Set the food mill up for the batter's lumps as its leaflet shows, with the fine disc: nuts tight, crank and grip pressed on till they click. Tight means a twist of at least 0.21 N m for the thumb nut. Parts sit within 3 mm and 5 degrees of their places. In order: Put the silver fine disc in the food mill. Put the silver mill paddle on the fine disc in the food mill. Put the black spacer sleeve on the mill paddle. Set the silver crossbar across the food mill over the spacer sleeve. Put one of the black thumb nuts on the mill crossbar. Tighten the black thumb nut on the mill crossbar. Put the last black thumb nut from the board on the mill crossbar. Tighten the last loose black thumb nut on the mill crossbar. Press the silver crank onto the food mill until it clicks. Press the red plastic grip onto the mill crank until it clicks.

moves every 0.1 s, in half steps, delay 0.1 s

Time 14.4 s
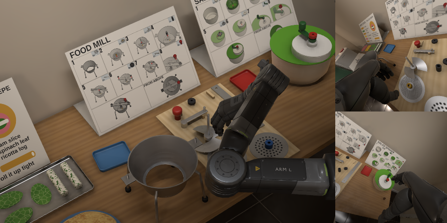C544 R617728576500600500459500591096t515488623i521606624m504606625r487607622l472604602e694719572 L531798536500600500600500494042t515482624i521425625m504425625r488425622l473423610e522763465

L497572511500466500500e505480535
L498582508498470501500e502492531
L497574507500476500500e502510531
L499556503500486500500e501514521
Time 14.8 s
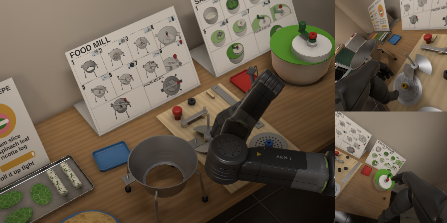C544 R617728576500600500459500591096t515488623i521606624m504606625r487607622l472604602e694719572 L530812538500600500598500520042t515482624i521425625m504425625r488424622l473423610e523759472

L502538499
L503512501501500502500
L503502498
hold
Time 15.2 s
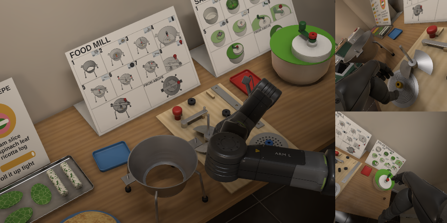C544 R617728576500600500459500591096t515488623i521606624m504606625r487607622l472604602e694719572 L530821538500600500597500526042t515482624i521425625m504425625r488424622l473423610e523761474

hold
L503508501t500499500r500501500
L503522501t501494500i500502500m500501500r500502500l499501500
L503532501t500498500m500502500l499500500
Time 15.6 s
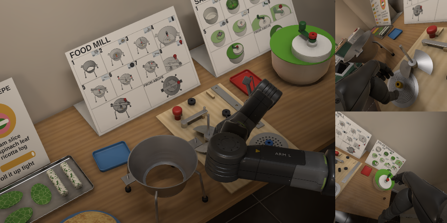C544 R617728576500600500459500591096t515488623i521606624m504606625r487607622l472604602e694719572 L530822538500600500597500526042t515482624i521425625m504425625r488425622l473423610e523762475

L503534501t500496500m500501500l500501500
L503530501t500501500m500501500
L502522499
L502512499t500502500
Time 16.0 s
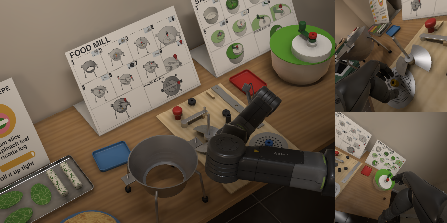C544 R617728576500600500459500591096t515488623i521606624m504606625r487607622l472604602e694719572 L530830539500600500597500526036t515478624i521427625m504426625r488426622l473424610e523764476

hold
hold
Lt500497500i500502500m500502500r500503500
Lt500495500i500504500m500504500r500505500l500503500
Li500504500m500505500r500505500
